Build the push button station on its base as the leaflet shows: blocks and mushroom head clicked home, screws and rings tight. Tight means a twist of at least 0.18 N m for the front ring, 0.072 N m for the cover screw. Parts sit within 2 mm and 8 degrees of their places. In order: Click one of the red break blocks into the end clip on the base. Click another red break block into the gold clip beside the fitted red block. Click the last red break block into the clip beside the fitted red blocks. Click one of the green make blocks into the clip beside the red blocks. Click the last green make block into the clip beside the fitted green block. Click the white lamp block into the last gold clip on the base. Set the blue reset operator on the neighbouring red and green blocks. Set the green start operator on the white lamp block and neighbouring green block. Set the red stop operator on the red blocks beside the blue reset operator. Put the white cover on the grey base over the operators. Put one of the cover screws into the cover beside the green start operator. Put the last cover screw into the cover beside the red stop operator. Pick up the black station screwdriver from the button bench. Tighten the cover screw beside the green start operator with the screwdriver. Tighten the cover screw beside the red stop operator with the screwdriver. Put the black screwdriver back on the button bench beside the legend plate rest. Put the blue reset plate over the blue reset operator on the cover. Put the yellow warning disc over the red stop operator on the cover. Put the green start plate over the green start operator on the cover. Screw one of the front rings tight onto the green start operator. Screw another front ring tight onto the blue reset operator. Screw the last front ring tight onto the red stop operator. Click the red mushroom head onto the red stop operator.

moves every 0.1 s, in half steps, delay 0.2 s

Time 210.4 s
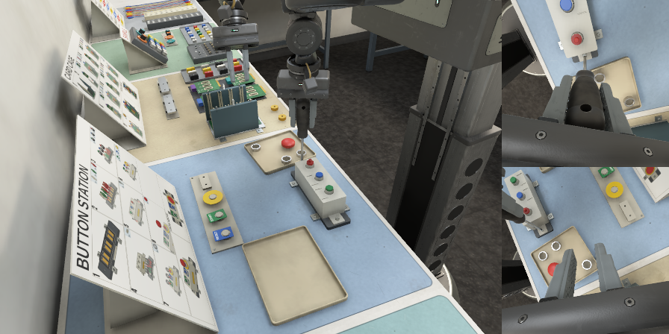C539 R486599455503583444400500493024e482531554 L522617428500600500400500510033e522524373

L500504500500500500500
hold
hold
L498504500500544500500e500490504
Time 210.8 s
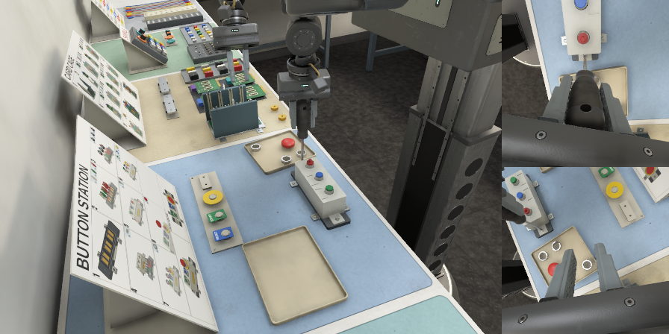C539 R486599455503583445400500493024e482531554 L523618428500600500400500497033e522526373

L498504500500588500500
L498504500500610500500
L500504500500614502500
L500504500502614500500e503480510
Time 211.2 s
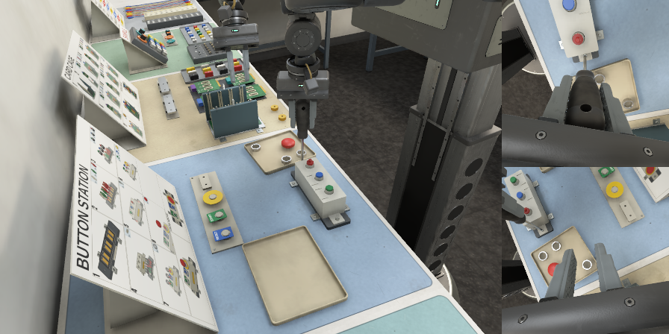C539 R486599455503583445400500493024e482532554 L522618428500600500403501525033e522524373

L500504500502614500500
L500504502500614500500
L500504502500612502500
L500504502500614502500
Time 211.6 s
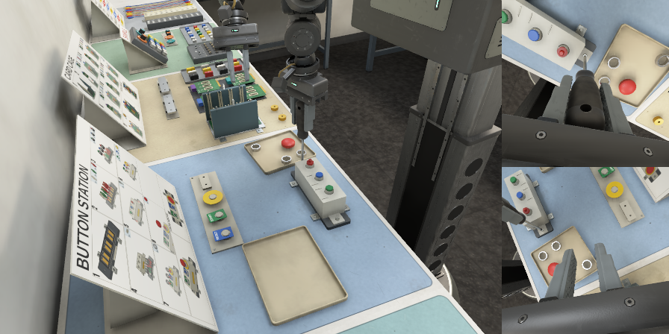C539 R486599455503583445400500493024e482532554 L522618428500600500449500586033e522520375

L500504502500614500500e501480512
L500504500500614500500
L500504500500614500500
L502504500502614502500
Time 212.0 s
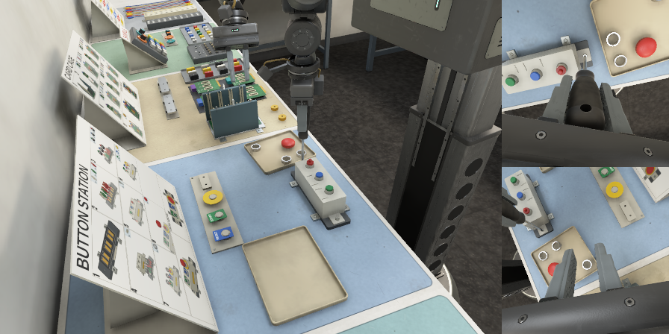C539 R486598455503583444400500493024e482532554 L522618429500600499525500597033e523516377

L502504500500612502500e503478514
L502504500500612500500
L500504500500612500500e500494506
L500504500500614500500e498508496
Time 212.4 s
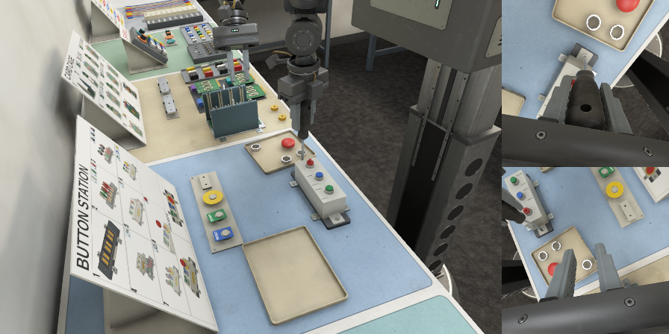C539 R486599455503583444400500493024e482532554 L523618429500600500586500551033e523512379

L500504500500614500500
L500504498502614500500
L502504498502608500500e500506494
L500500500500474500500e500504500
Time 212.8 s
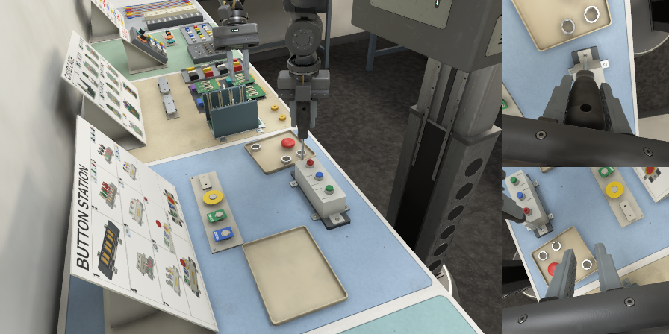C539 R486599455503583444400500493024e482531554 L523618429500600499597500475033e523511380

hold
hold
hold
hold
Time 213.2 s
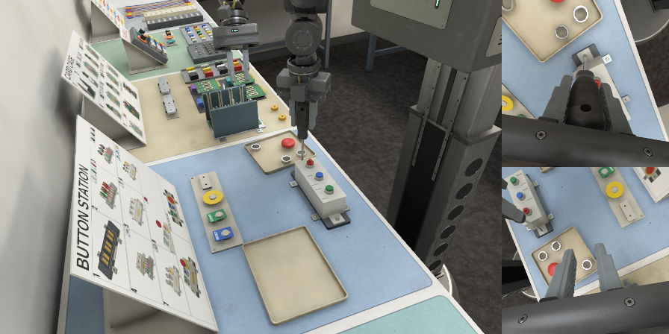C539 R486599455503583444400500493024e482531554 L523618429501600500594499465033e523511380

L502498500500508502500
L502494500500514502500
L502478500
R502500498 L498460496504502500500
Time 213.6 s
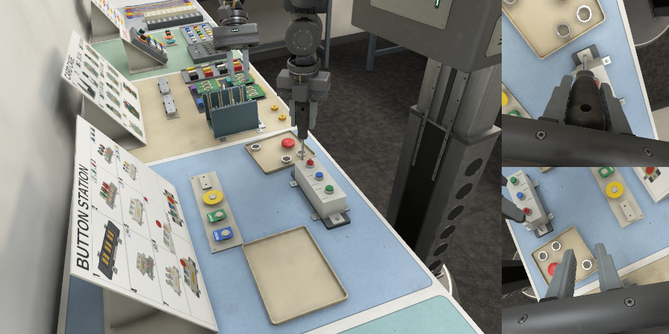C539 R486599455503583444400500493024e482531554 L523618429500600500594500466033e523511380

R503502486 L480452477520492499500
R506504466 L459454455540482499500
R510510433 L441468432554474498500
R513516403 L433480422562470496500
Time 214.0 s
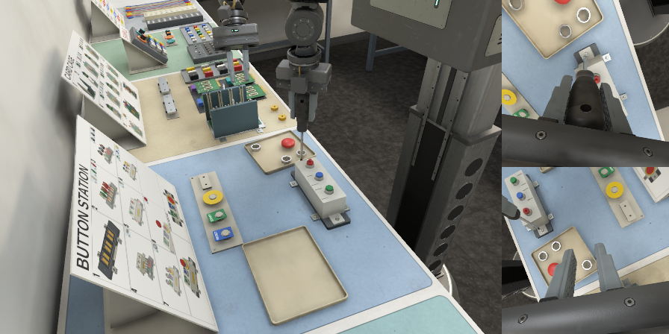C539 R486599455503583444400500493024e481532553 L522613428500600502593501463033e525506374

R519518388 L430488421566470492500
R521518388e459506374 L433490422565472488500
R521516394 L435490426563474486500
R520516404 L437490430557476486500
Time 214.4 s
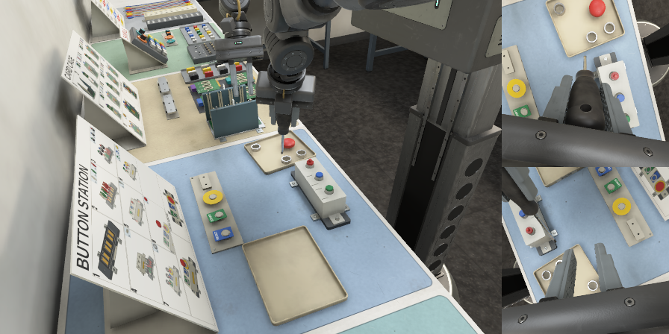C539 R488601440504583445400500493024e473534535 L511606415498592539598510483033e538516334

R515512427 L450492443545482489500
R507508451 L467494462532488492500
R503504478 L485496483
hold
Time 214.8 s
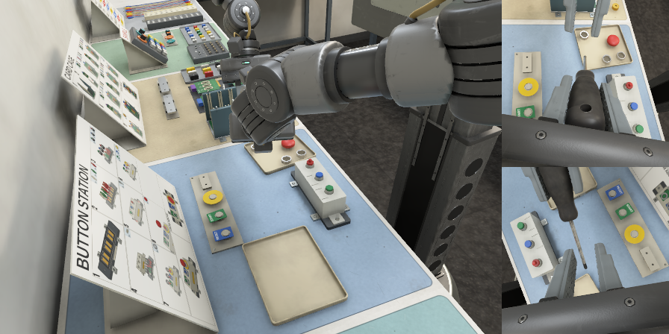C539 R493605419504583445400500493024e469536513 L498605400496568573600503503033e552533316

L500498504500500500500
hold
L500500500
R501510490502500502500
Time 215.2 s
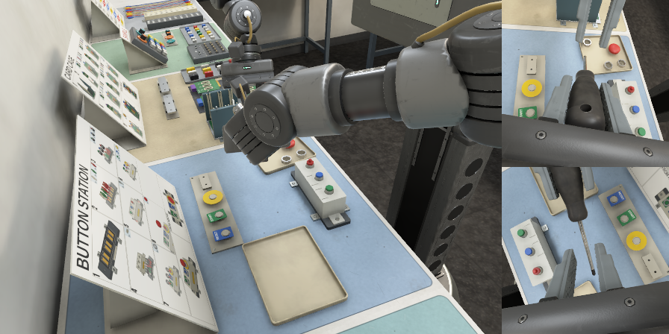C539 R493605415503583445400500494024e469536509 L495604397495561579600500507033e554535315

R503528480504498502500
R504544470
R502550468
R500538474
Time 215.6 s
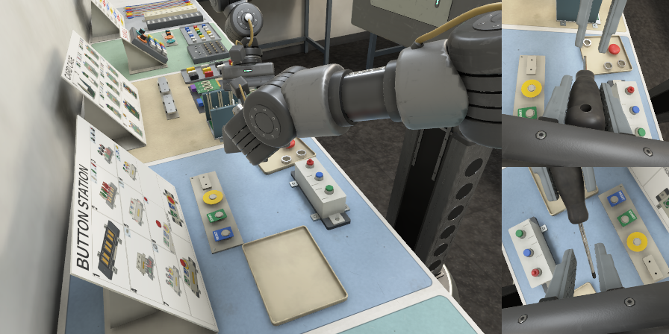C539 R494608413503584446400499493024e469538507 L495604397495560579600500507033e554536315

R501520488
hold
hold
R500498500500500500476
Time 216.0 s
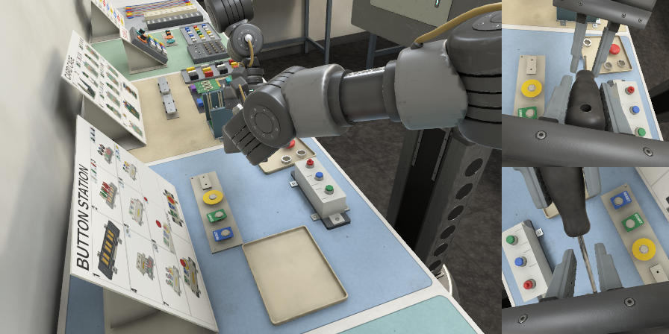C539 R494616407503584446400499492024e469544501 L495604396495560579600500507033e554536315

hold
hold
hold
hold
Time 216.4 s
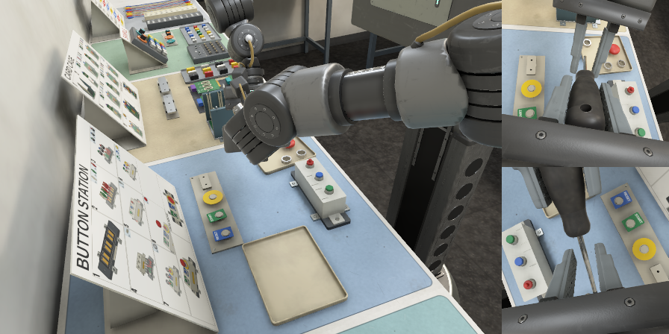C539 R494616408503584446400499493024e469544501 L495604397495561579600500507033e553536315

hold
hold
hold
L500500500500500500521
hold
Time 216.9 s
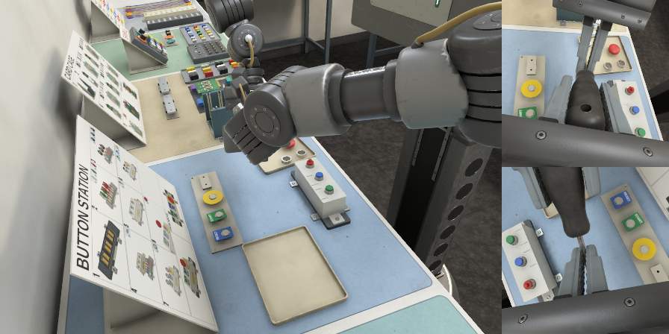C539 R494616408503584446400499493005e469544501 L495604397494561579600500507033e554536315

hold
hold
hold
hold
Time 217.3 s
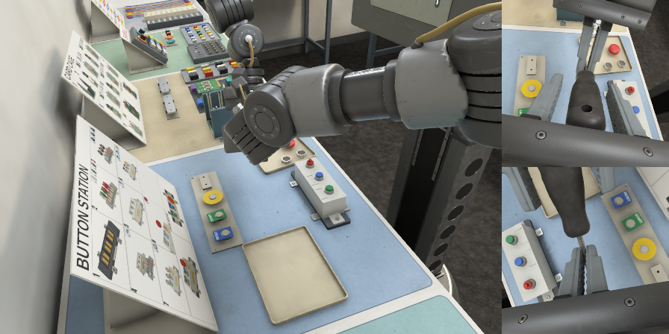C539 R494616408503584446400499493005e469544501 L495604397494561579600500507054e554536315

L501494492
L502480476
L503460450
L505440423
R499506508504498502500 L506438417
R495518520510494505500 L506450435
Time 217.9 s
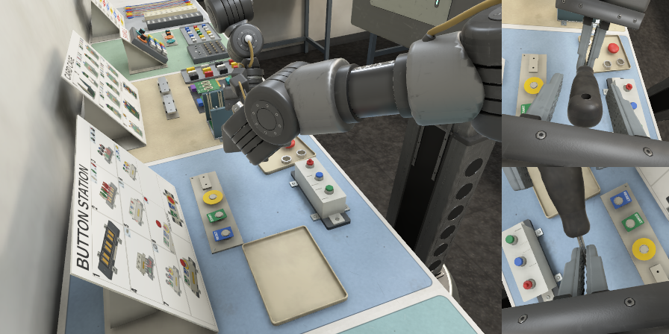C539 R494616408503584446400499492005e469544501 L495600392494561579600500507054e556533313

R489538543523488508500e499482484 L503470462
R481562569539482509500 L499486486
R472580590551476511500
R468588596555472510500 L498500500
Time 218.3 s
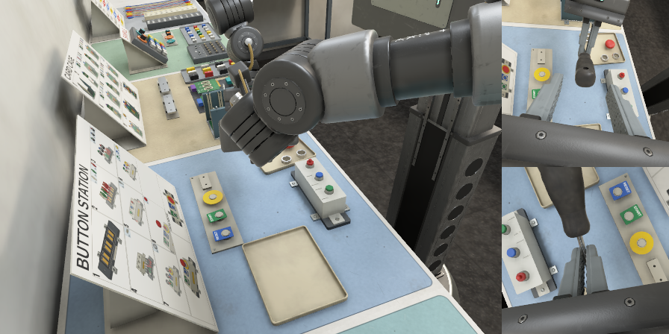C539 R493620412503588453401497488005e469542500 L496590378494560579600500507054e563525308

R462590587553472508500
R452588567543478507500
R453584541530486504500
R463576517e512536467
